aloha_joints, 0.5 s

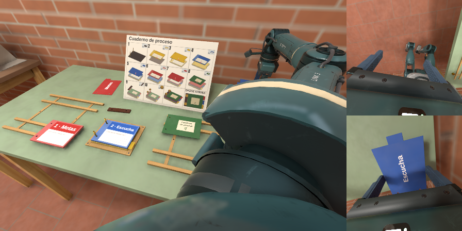R joints 92 103 -95 42 -88 88 102, 124 -809 83, -1 0 -100, 29 -96 0, 109. L joints -9 121 42 119 -48 98 -133, 303 283 322, 0 0 -100, 0 -100 0, 110. Torso joints 353. Base. Head -54 43. Camera 78 -68 466, 43 -59 -68, -81 -59 0
[-0.154, 2.108, 0.729, 2.086, -0.837, 1.715, -2.328, 1.00, 1.605, 1.802, -1.659, 0.734, -1.543, 1.528, 1.779, 0.99, 0.353, 0.000, 0.000, 0.000, -0.937, 0.750]

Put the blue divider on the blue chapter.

[-0.155, 2.109, 0.729, 2.085, -0.837, 1.714, -2.328, 1.00, 1.606, 1.800, -1.661, 0.730, -1.542, 1.527, 1.778, 0.94, 0.353, 0.062, 0.052, -0.103, -0.936, 0.750]
